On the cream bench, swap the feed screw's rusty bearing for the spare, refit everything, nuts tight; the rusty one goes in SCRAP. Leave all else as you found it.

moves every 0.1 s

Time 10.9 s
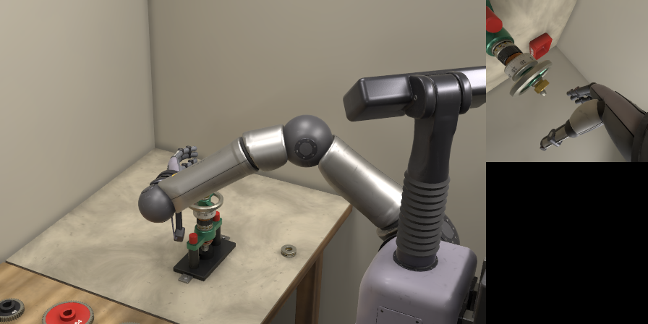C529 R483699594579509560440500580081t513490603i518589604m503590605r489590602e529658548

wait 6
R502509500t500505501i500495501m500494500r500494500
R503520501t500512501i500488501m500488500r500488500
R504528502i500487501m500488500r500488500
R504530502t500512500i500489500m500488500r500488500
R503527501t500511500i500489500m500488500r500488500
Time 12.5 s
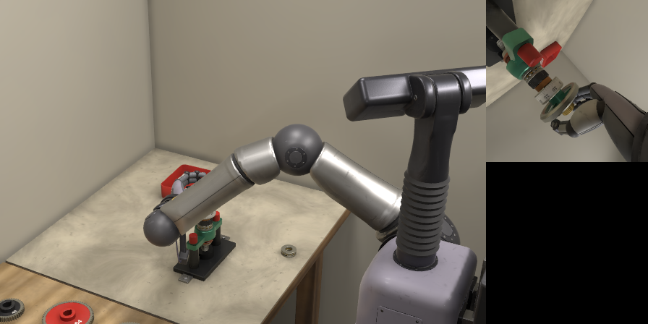C529 R484712595579509560440500580035t513518604i518564605m503568605r490568602e525664550

Ri500503500
hold
hold
Rt500505500i500495500m500495500r500495500
Rt500505500i500495500m500495500
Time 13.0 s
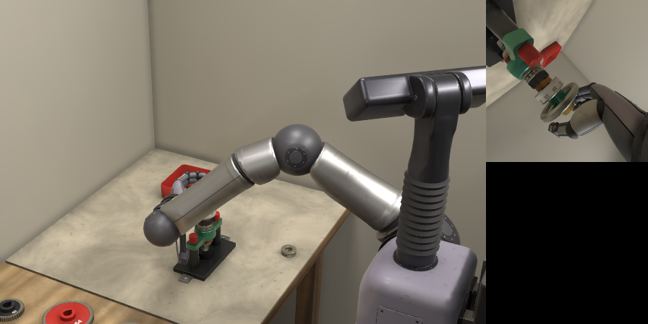C529 R484712595579509560440500580042t513512605i518566605m503567605r490567602e525664550

Rt500505500i500495500r500495500
Rt500505500i500495500m500496500r500495500
Ri500495500m500496500r500495500
Rt499504500i500495500m500496500r500495500
Rt499504500i500495500m500496500r500495500
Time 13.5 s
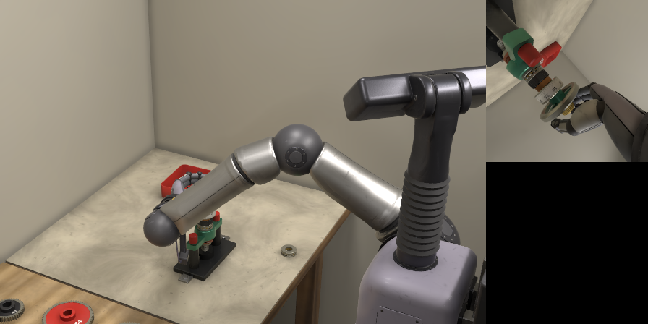C529 R484712595579509560440500580027t513519605i518558605m503560605r490559602e525664550

Rt500505500i500495500m500496500r500495500
Rt500505500i500495500m500496500r500494500
Rt500505500i500497500m500496500r500494500
Rt500505500i500501500m500496501r500494500
Rt500505500i500501500m500496501r500494500
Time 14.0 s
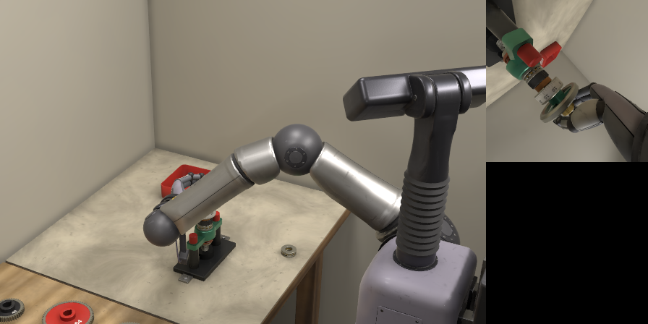C529 R484712596579509560440500580015t513526605i518554606m503554605r490551602e525664550

Rt500505500m500495500r500494500
Rt500505500m500494500r500494500
Rt500505500m500494500r500495500
Rt500506500m500494500
Rt500500499m500494500
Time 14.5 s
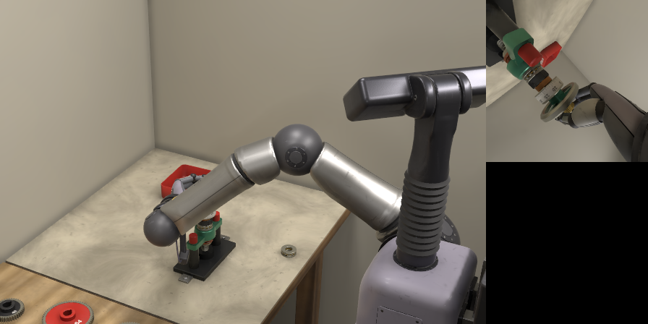C529 R485712595579509560440500580007t513531605i518556606m503546606r490543603e525664549

Rt502519492i499488496m500495497r500502500
Rt505535479i499478491m501492494
Rt508543467i499471486m501490492
R493499498t507540469i499474487
R482498497t506537472
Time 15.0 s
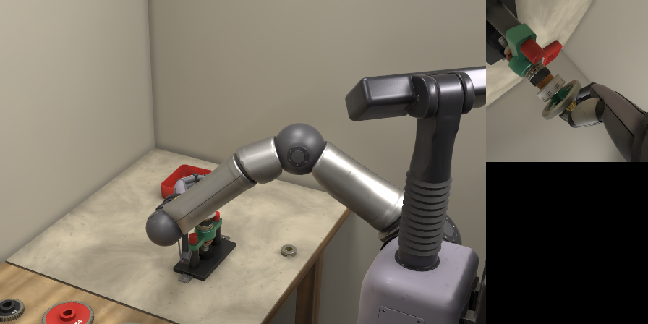C529 R486712596580509560440500580000t514540602i518551604m504536600r490545603e525664550

R476498496t505534474m500498499
R477499496t506537471i498476489
R478500496500494500500t506538470
R480500494500487500500
R481500493500480501500
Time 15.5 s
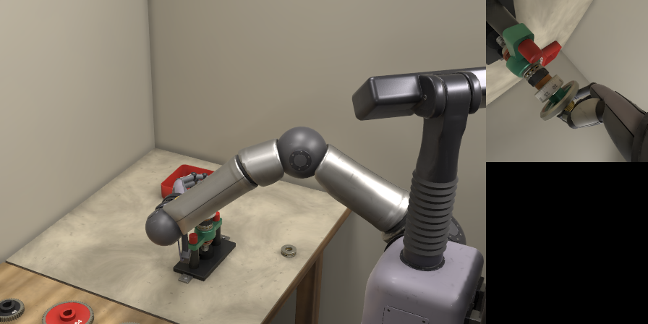C529 R485712596578508562437500578000t515535603i518550604m504534599r490545603e525664549

R481500492500476501500
R482500491500475501500e517477497
R483500489500474501500e518478498
R483500488499473501500e519478499
R484500487499473500500e520479498
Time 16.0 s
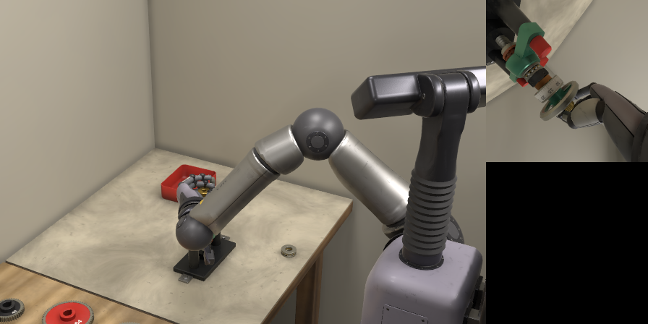C529 R484712597554508584416500554000t515535603i518550604m504534599r490545603e532655548

R485499486499473500500e520480499
R486500485499473500500e520482500
R487500484499473500500e520483501
R488499483499473500500e520485503
R489499483499473500500e521486504
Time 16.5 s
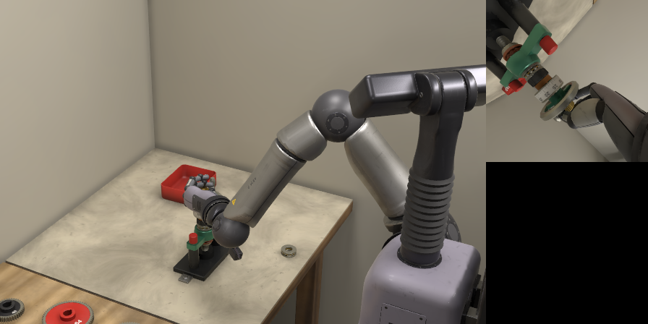C529 R483712597521508597402500521000t515535603i518551604m504534599r490545603e541647549

R490499482500474500500e520488507
R491500481499478500500
R491500481499485500500
hold
hold
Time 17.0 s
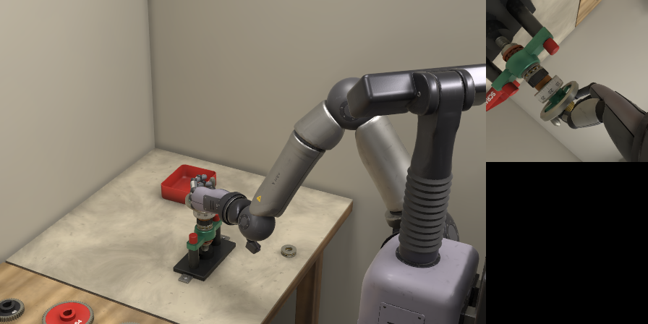C529 R483712598497509600400499497000t515535603i518551604m504534599r490545603e547643553

hold
R491499480500498499500
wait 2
R493500484t504533479i499481492
R495500489t501513495i499493498
R497500493t500499500i501500500m500501500r500501500
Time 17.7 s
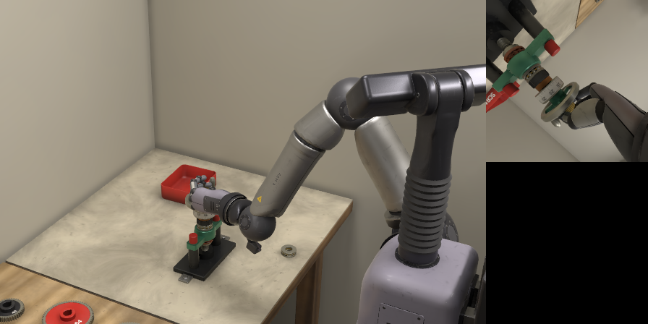C529 R482712598496509600400500496000t514533604i515552605m504534599r490545603e547643553

R500499497t501498500i503502500m499502500r500503500
R501500499t501499499i502503500m499504500r500504500
Rt501500499i501503500m499505501r500505500
Rt500490499i501513500m498519504r499515500
Rt499480500i500521500m498527506r499519500
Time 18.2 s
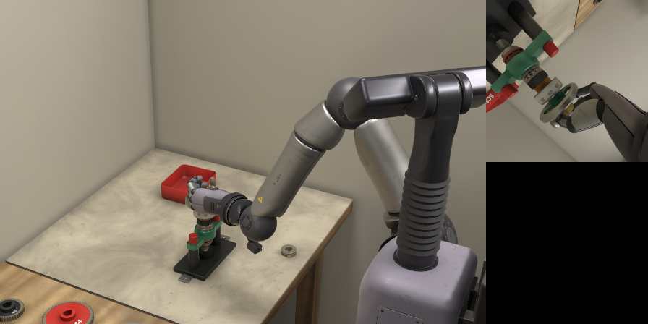C529 R482712597495509599400500495016t514525604i519561605m502546601r489556603e548643554

Rt499482500i499515500m499523505r500515500
Rt499490500i499505500m501516502r501509499
Ri499496500m502507501
Ri500495500m502504500
R500499499496500500500t500494500i500503500m501508500r500507500
